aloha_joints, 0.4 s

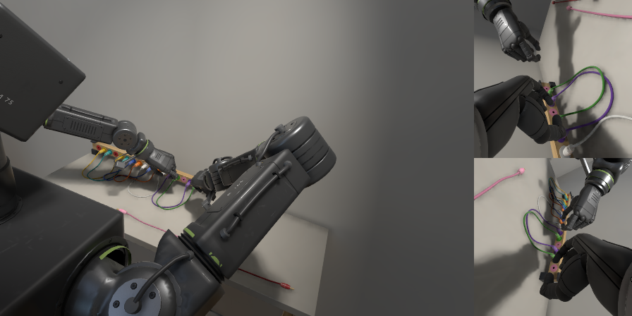R joints 121 22 -146 103 23 -7 62, 578 -64 77, 46 -8 -89, 26 97 4, 11, tips 14 23 90, 14 56 92, 5 36 62, -8 34 55, -18 33 50. L joints 95 39 -111 92 96 -25 -44, 605 88 66, 48 2 -88, -9 100 -3, 10, tips 15 -23 91, 14 -56 91, 5 -36 62, -8 -34 55, -18 -33 50. Torso joints 639. Base. Camera -112 -333 647, 84 23 -50, 35 -92 16
[1.664, 0.685, -1.934, 1.610, 1.676, -0.442, -0.768, 0.13, 0.015, -0.023, 0.091, 0.014, -0.056, 0.091, 0.005, -0.036, 0.062, -0.008, -0.034, 0.055, -0.018, -0.033, 0.050, 2.115, 0.383, -2.550, 1.789, 0.406, -0.122, 1.079, 0.13, 0.014, 0.023, 0.090, 0.014, 0.056, 0.092, 0.005, 0.036, 0.062, -0.008, 0.034, 0.055, -0.018, 0.033, 0.050, 0.639, 0.000, 0.000, 0.000]

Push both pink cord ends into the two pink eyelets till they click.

[1.731, 0.763, -1.977, 1.889, 0.992, -0.609, 0.188, 0.13, 0.014, -0.022, 0.091, 0.015, -0.056, 0.091, 0.005, -0.036, 0.062, -0.008, -0.034, 0.055, -0.018, -0.033, 0.049, 2.136, 0.477, -2.487, 2.010, 0.619, -0.544, 1.122, 0.14, 0.015, 0.023, 0.090, 0.014, 0.056, 0.092, 0.006, 0.036, 0.062, -0.008, 0.034, 0.055, -0.018, 0.033, 0.049, 0.639, 0.000, 0.000, 0.000]
